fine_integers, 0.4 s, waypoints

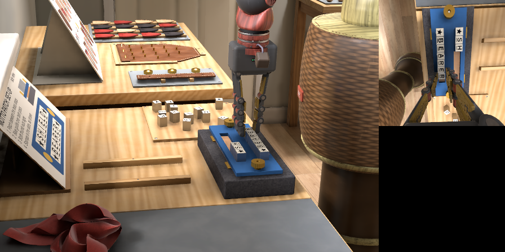R 368 294 74, 0 -2 -100, 99 16 0, 23. Camera 527 1555 555, -2 -93 -36, -100 2 1
36831,29425,7387,20241,23863,-144,2336

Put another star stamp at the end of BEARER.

36903,29021,7883,20059,24094,-51,2849
